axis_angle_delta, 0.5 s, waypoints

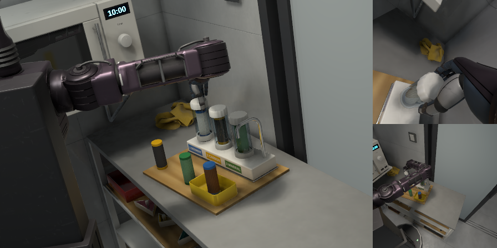R 463 -405 184, -1 0 -100, 97 26 -1, 63, tips 12 1 104, 18 77 106, 3 77 105, -11 77 102, -24 78 91. Base. Camera -1150 -491 845, 91 8 -41, 0 -98 -18

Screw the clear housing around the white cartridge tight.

position: 0.1 0.0 0.0; rotation: 0.00 0.00 1.00 51.8; gripper: 6.3; thumb: 0.0 0.0 0.0; index: 0.0 0.0 0.0; middle: 0.0 0.0 0.0; ring: 0.0 0.0 0.0; little: 0.0 0.0 0.1
base: 0.0 0.0 0.0
